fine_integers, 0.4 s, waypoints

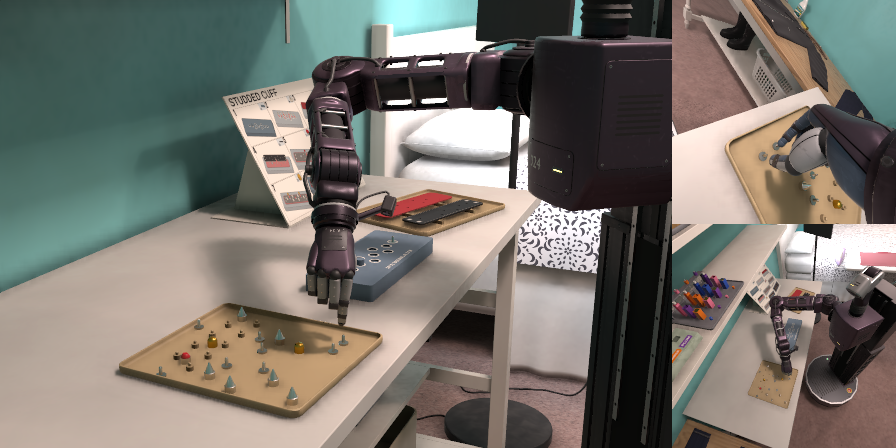R 414 -12 50, 1 0 -100, 29 96 0, 6, tips 12 26 105, 13 52 106, 5 37 62, -8 34 55, -18 33 50. Base. Camera 695 994 475, -25 -93 -27, -97 26 0
41418,-1191,5016,4654,30995,-4,584,1250,2610,10468,1304,5225,10556,528,3684,6200,-824,3370,5505,-1804,3281,4999,0,0,0

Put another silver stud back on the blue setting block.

41267,-1076,1826,4669,31089,23,623,1240,2615,10470,1290,5256,10554,524,3680,6204,-825,3370,5456,-1785,3282,5012,-13,0,-1
